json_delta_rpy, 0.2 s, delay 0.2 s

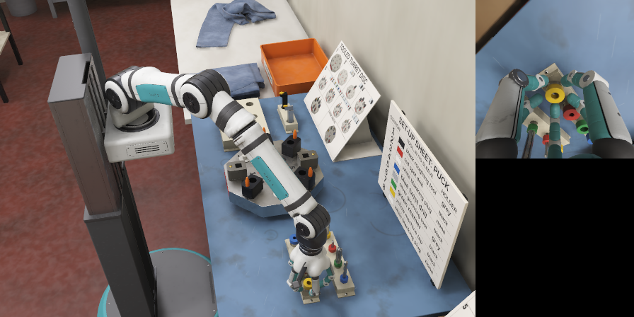R 488 -512 48, 0 1 -100, -3 100 1, 43, tips 0 -30 146, 28 -9 146, 17 24 146, -17 24 146, -28 -9 146. Base. Camera 245 -1310 1192, 7 77 -64, 99 -15 -6

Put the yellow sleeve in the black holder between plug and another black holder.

{"arm": {"position": {"x": -0.1, "y": 0.4, "z": 0.8}, "grip": 0.22, "thumb": {"thumb_x": 0.0, "thumb_y": 3.8, "thumb_z": -0.4}, "index": {"index_x": -3.0, "index_y": 1.0, "index_z": 0.0}, "middle": {"middle_x": -2.8, "middle_y": -3.8, "middle_z": 0.0}, "ring": {"ring_x": 2.0, "ring_y": -3.0, "ring_z": 0.0}, "little": {"little_x": 3.0, "little_y": 1.0, "little_z": 0.0}}}
